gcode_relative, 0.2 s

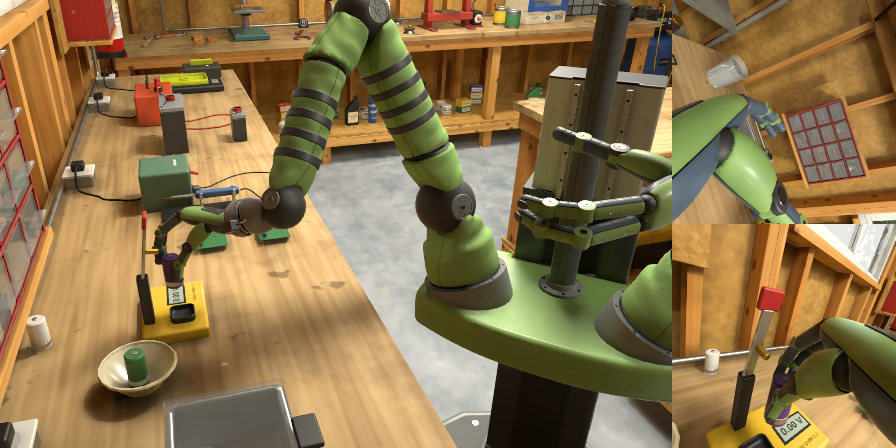R 454 -612 127, 32 -46 -83, -10 -89 45, 32, tips 15 18 147, 24 65 144, 6 66 144. L 509 15 452, 2 -100 6, -96 -1 27, 118, tips 15 27 141, 23 -110 144, 6 -110 144. Camera 1118 104 680, -78 -44 -45, -49 87 -1

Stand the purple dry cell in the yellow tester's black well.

T1 G91 G1 X4.7 Y5.5 Z-14.3 A0.0 B0.0 C0.0 S17.8
T2 G91 G1 X0.0 Y0.1 Z0.0
